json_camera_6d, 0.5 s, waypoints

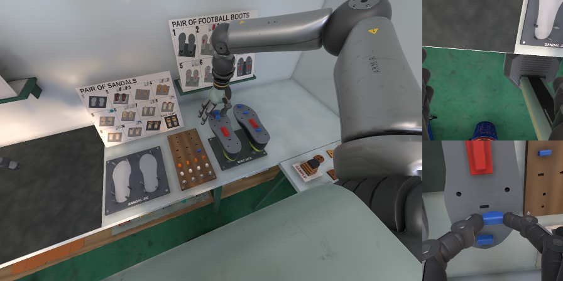R 31 -116 695, -4 61 79, -94 26 -25, 18, tips 0 -18 144, 23 79 145, 0 18 146, -23 78 145. L -539 80 349, 0 60 80, 93 -29 21, 126, tips 0 76 145, 23 -74 147, 0 -74 147, -23 -74 147. Base. Head -21 53. Camera 661, 0 -60 -80
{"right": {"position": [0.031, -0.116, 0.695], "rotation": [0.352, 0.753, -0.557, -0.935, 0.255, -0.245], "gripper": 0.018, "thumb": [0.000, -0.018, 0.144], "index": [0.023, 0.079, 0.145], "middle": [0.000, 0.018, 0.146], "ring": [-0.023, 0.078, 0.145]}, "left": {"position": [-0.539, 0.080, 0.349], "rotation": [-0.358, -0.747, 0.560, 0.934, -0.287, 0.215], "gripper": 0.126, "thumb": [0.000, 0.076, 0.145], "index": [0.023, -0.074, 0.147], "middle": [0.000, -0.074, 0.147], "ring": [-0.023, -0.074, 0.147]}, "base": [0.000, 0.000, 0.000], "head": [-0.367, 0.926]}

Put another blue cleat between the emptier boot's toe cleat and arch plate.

{"right": {"position": [0.039, -0.114, 0.707], "rotation": [0.351, 0.754, -0.555, -0.936, 0.258, -0.241], "gripper": 0.003, "thumb": [0.000, -0.003, 0.138], "index": [0.023, 0.077, 0.146], "middle": [0.000, -0.005, 0.136], "ring": [-0.023, 0.078, 0.145]}, "left": {"position": [-0.539, 0.080, 0.349], "rotation": [-0.358, -0.746, 0.561, 0.934, -0.286, 0.215], "gripper": 0.126, "thumb": [0.000, 0.076, 0.145], "index": [0.023, -0.074, 0.147], "middle": [0.000, -0.074, 0.147], "ring": [-0.023, -0.074, 0.147]}, "base": [0.000, 0.000, 0.000], "head": [-0.367, 0.926]}
